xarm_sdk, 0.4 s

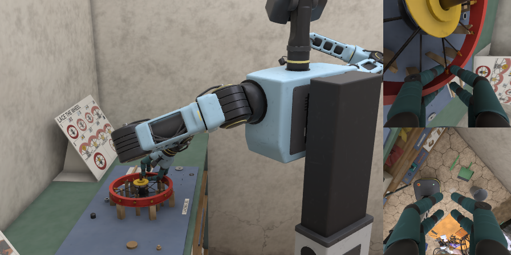R 332 -341 333, 0 0 -100, 1 -100 0, 13, tips 19 -14 131, 19 15 131, -19 15 131, -19 -14 131. L 505 237 87, 58 25 -77, 65 42 63, 9, tips 19 13 131, 19 -13 131, -19 -13 131, -19 13 131. Base. Camera -688 904 683, 77 -56 -30, -59 -81 -2
right.set_servo_cartesian([332.4, -340.8, 332.9, -179.9, 0.2, 0.3])
right.set_gripper_position(97)
right.move_thumb(19.0, -14.4, 130.7)
right.move_index(18.6, 14.5, 131.0)
right.move_middle(-18.6, 14.7, 130.6)
right.move_ring(-18.6, -14.0, 130.7)
left.set_servo_cartesian([505.1, 236.9, 87.2, 140.9, 4.6, 119.0])
left.set_gripper_position(69)
left.move_thumb(18.6, 12.5, 130.8)
left.move_index(18.6, -12.7, 131.2)
left.move_middle(-18.6, -12.8, 131.0)
left.move_ring(-18.6, 12.7, 131.3)
base.move(0.0, 0.0, 0.0)

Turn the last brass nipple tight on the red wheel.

right.set_servo_cartesian([332.2, -340.7, 333.0, -180.0, 0.1, 0.3])
right.move_thumb(19.1, -13.7, 130.8)
right.move_index(18.6, 14.1, 131.0)
right.move_middle(-18.6, 13.8, 130.5)
left.set_servo_cartesian([506.2, 235.8, 84.1, 136.7, 2.6, 117.7])
left.set_gripper_position(0)
left.move_thumb(18.8, 9.1, 129.7)
left.move_index(18.6, -5.7, 128.8)
left.move_middle(-18.6, -6.5, 128.9)
left.move_ring(-18.6, 5.2, 129.2)
